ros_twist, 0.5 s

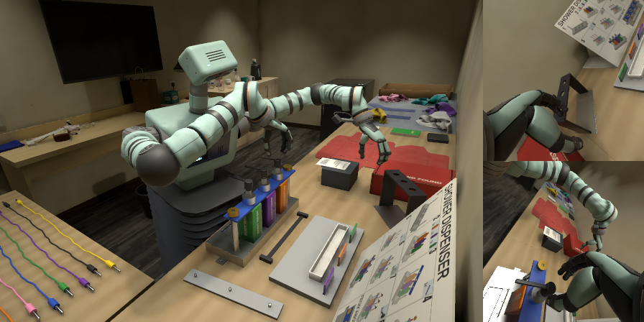R 404 68 232, 0 0 -100, 26 97 0, 36, tips 13 15 104, 20 63 105, 5 63 105. L 567 334 172, 0 0 -100, -100 9 -1, 48, tips 13 -9 105, 20 -69 105, 6 -70 105. Base. Camera 943 -502 544, -72 57 -40, 64 76 -6

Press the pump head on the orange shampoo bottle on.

right_twist: {linear: {x: 0.001, y: 0.000, z: -0.017}, angular: {x: 0.00, y: 0.00, z: 0.00}}
right_gripper: {position: 0.023}
right_thumb: {thumb_x: 0.000, thumb_y: 0.015, thumb_z: 0.000}
right_index: {index_x: 0.000, index_y: -0.013, index_z: 0.000}
right_middle: {middle_x: 0.000, middle_y: -0.013, middle_z: 0.000}
left_twist: {linear: {x: 0.000, y: 0.000, z: 0.000}, angular: {x: 0.00, y: 0.00, z: 0.00}}
left_gripper: {position: 0.048}
left_thumb: {thumb_x: 0.000, thumb_y: 0.000, thumb_z: 0.000}
left_index: {index_x: 0.000, index_y: 0.000, index_z: 0.000}
left_middle: {middle_x: 0.000, middle_y: 0.000, middle_z: 0.000}
cmd_vel: {linear: {x: 0.000, y: 0.000}, angular: {z: 0.000}}
